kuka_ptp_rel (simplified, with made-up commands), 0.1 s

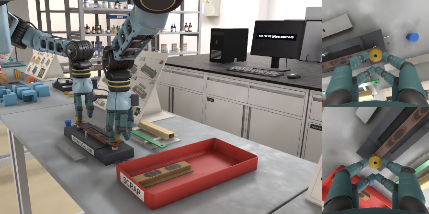R joints 91 38 -125 116 -106 59 -141, 365 -137 921, 0 0 -100, 73 68 0, 23, tips 19 -20 130, 19 20 131, -19 6 127, -19 -6 126. L joints 54 41 -85 113 -122 84 145, 371 115 921, 0 0 -100, 30 95 0, 24, tips 18 20 131, 19 -20 131, -19 -6 127, -19 7 127. Torso joints 831. Base. Camera -53 -843 1232, 60 75 -27, 78 -62 0

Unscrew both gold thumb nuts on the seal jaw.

R: PTP_REL {A1 -0.98, A2 1.25, A3 1.04, A4 0.90, A5 -0.98, A6 0.98, A7 12.09}
R: GRIP(29.8)
R: SET_thumb({thumb_x 0.2, thumb_y -1.9, thumb_z 0.5})
R: SET_index({index_x 0.0, index_y 1.8, index_z 0.4})
R: SET_middle({middle_x 0.0, middle_y 1.8, middle_z 0.3})
R: SET_ring({ring_x 0.0, ring_y -1.7, ring_z 0.3})
L: PTP_REL {A1 1.40, A2 -0.42, A3 -1.66, A4 0.13, A5 0.58, A6 -0.64, A7 -11.47}
L: GRIP(31.4)
L: SET_thumb({thumb_x 0.0, thumb_y 2.8, thumb_z 0.1})
L: SET_index({index_x 0.0, index_y -2.8, index_z 0.1})
L: SET_middle({middle_x 0.0, middle_y -2.7, middle_z 0.2})
L: SET_ring({ring_x 0.0, ring_y 2.7, ring_z 0.2})
